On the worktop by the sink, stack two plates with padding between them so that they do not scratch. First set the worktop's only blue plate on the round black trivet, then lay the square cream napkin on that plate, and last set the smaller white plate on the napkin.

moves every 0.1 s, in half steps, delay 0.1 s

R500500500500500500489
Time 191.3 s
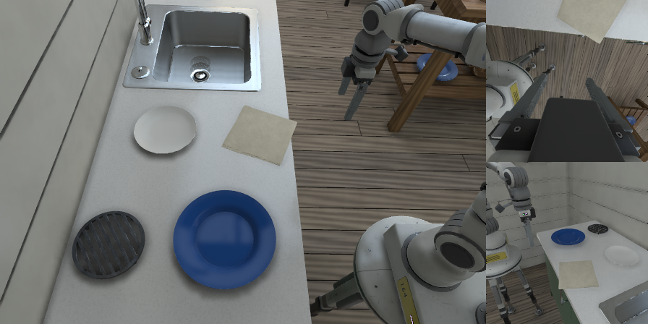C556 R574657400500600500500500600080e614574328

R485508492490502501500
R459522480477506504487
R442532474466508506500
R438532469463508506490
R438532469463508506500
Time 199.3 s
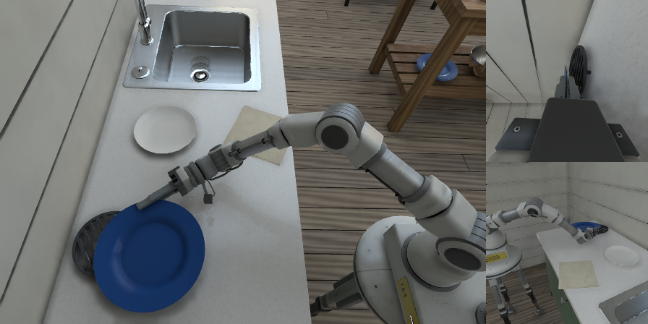C556 R439697342417515446510599512005e557632360

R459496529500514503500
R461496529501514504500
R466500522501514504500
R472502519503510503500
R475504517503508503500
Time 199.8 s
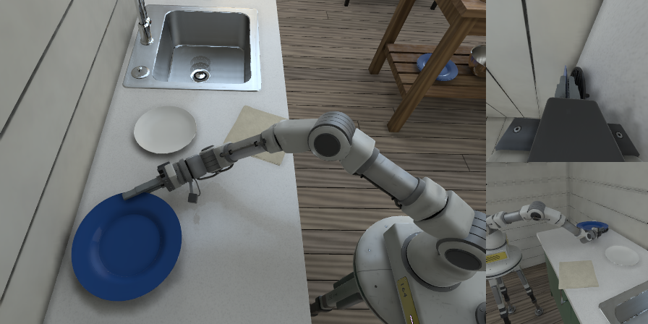C556 R429697349410513458508599514004e554638359

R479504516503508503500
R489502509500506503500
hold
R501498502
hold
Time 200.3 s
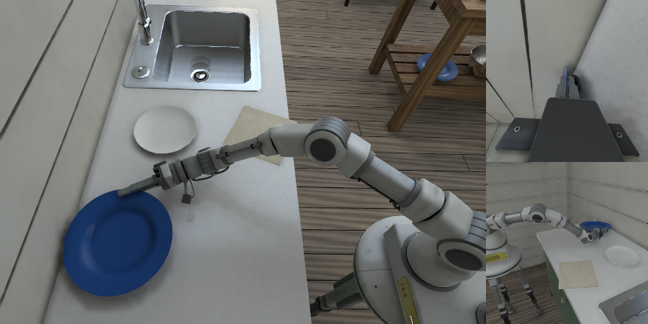C556 R425698352408513463506598517003e552641358

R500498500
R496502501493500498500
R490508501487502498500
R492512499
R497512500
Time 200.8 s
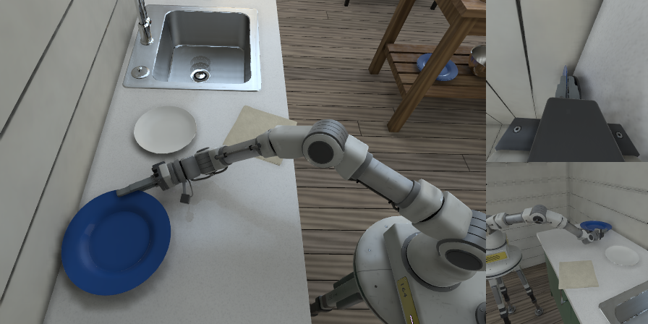C556 R424699352408512463508599514003e552643358

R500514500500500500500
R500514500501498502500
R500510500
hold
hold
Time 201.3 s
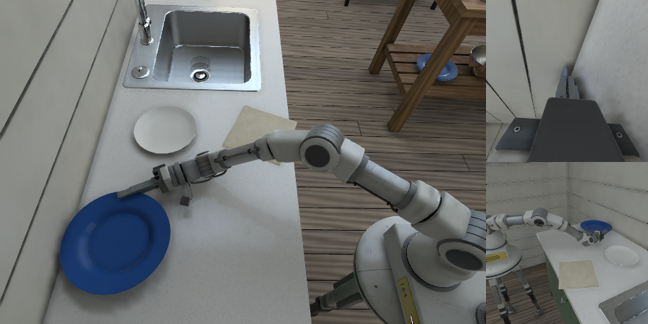C556 R424702352408510462505599514002e551648358

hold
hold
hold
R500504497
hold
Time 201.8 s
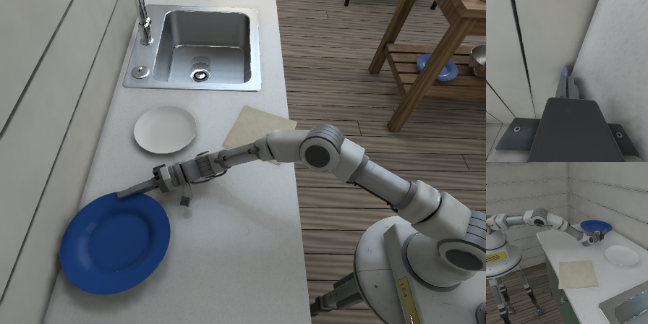C556 R424702352408510462505599514002e551648358

hold
R500504497500500497517
hold
hold
R500498500500500497500
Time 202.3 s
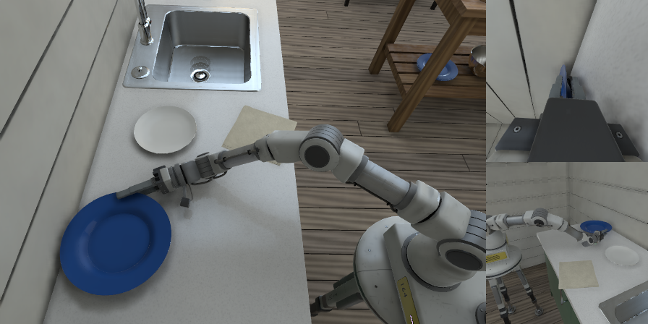C556 R424703352408510462505599514019e551648358

R511498509
R525496526
R537494539
R541496544
R544486544
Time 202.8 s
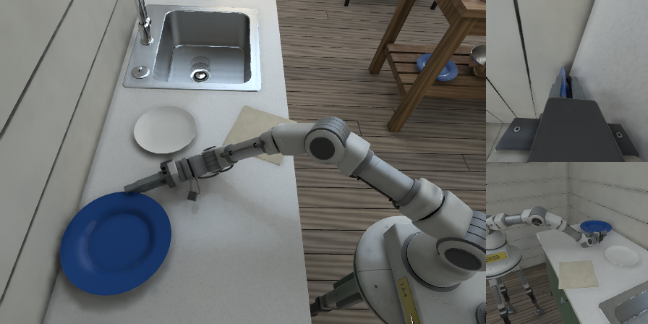C556 R430702357408511463506599514019e554644361

R548468548
R556458549
R569462551
R583472552499500498503e548444524
R592482550497502500500e551448524
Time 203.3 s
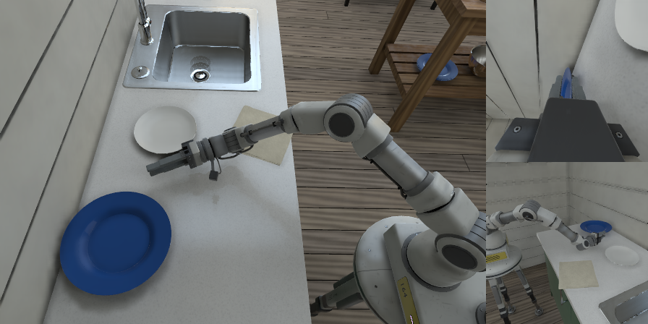C556 R445694370408511463507599514019e563633368

R595488547497502500500
R596490551497502500500
R597488550497502500503
R596488549
R596490549499500498500
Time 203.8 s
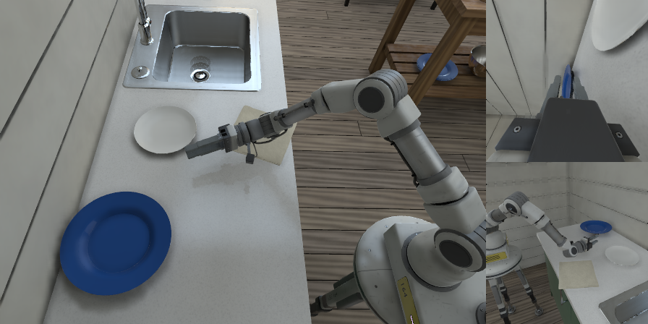C556 R470690383407511465507599511025e577621375

R597492550499502498500
R596492549497502500503
R597492550497502500500
R595492550497502500500
R597496550497502500500
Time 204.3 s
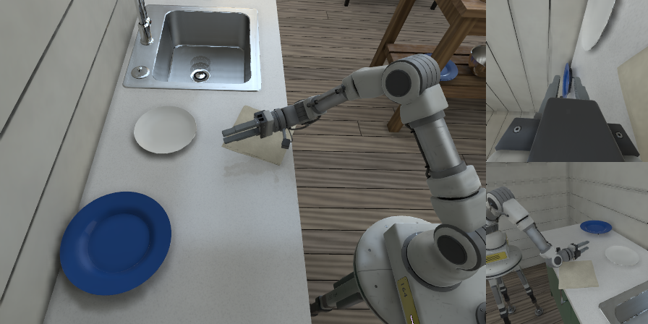C556 R496688396406511467508599509028e591614379

R597496550497502500500
R596498549497504500500
R596498551
R596500551499504498500
R597502550497504500503
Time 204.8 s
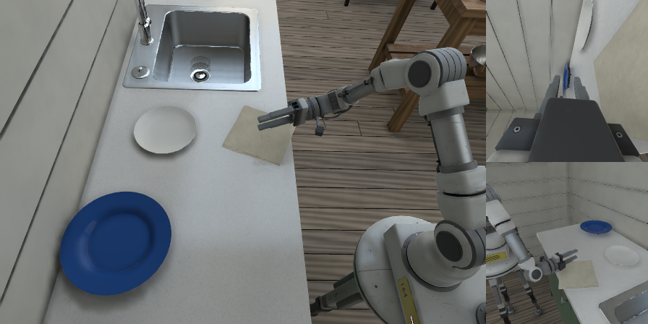C556 R522687409405511470509599507028e604612383

R597502550497504500500
R595502550497504500500
R597504550497504500500
R597504550498504501500
R596504551500504500500
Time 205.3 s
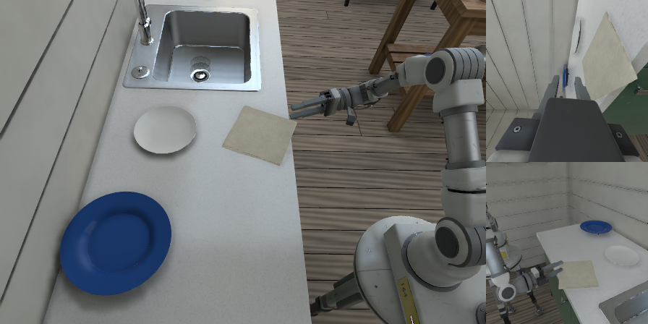C556 R548688422404510474510599504031e617613387

R590510548499506498500
R585524545497506500500
R560542535
R528562520
R500570506
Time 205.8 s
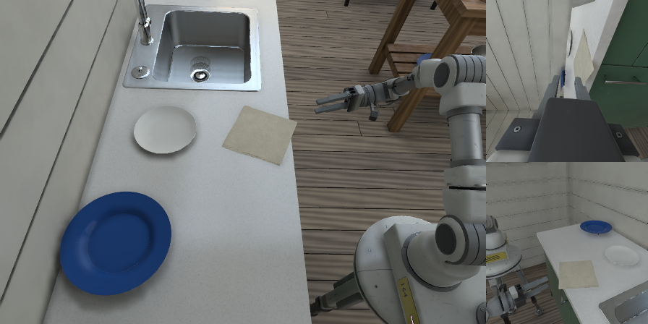C556 R568694433403510477510599503031e627621392

R487572498500502500500
R486554496
R490526498
hold
R500500500
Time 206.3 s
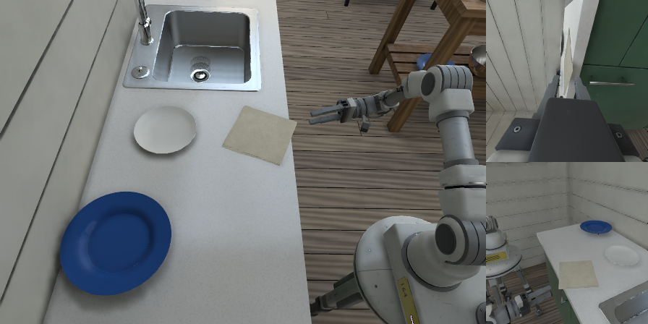C556 R566707433403510478510600502031e627632396

hold
hold
hold
hold
R498498501
